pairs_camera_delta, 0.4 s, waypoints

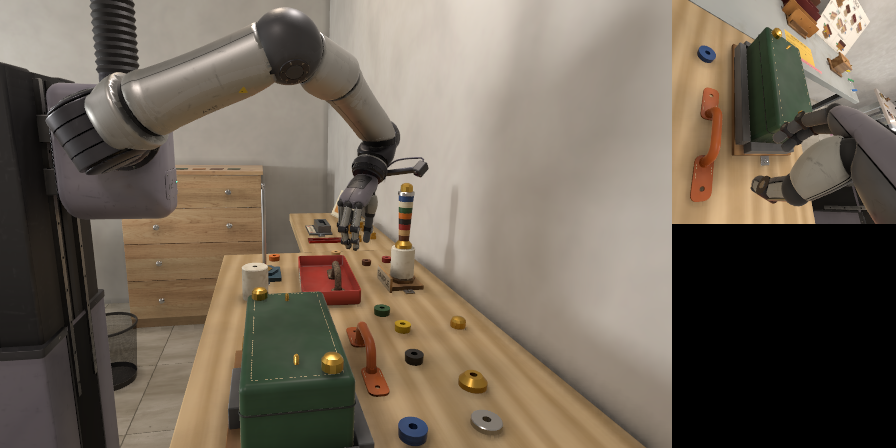R 41 28 722, -2 97 22, -52 18 -83, 38, tips 13 14 105, 19 64 106, 5 65 105, -9 34 55. Base. Camera 1168, 2 -98 -21

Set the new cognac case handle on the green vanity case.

position x=+9 y=+71 z=-61 rotation rx=-1.3 ry=+46.1 rz=+10.8 thumb thumb_x=+0 thumb_y=+0 thumb_z=+0 index index_x=+0 index_y=+0 index_z=+0 middle middle_x=+0 middle_y=+0 middle_z=+0 ring ring_x=+0 ring_y=+0 ring_z=+0 | base forward=+0 left=+0 turn_left=+0.0
